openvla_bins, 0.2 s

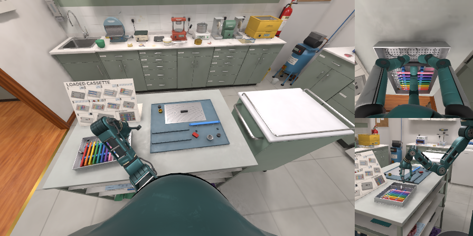R -308 135 691, -14 65 75, -30 69 -65, 20, tips 0 -20 153, 17 10 153, -13 8 154. Base. Camera 694, 0 -63 -78

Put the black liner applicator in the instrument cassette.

93 134 123 127 126 129 31 128 128 128 128 128 128 128 128 128 128 128 128
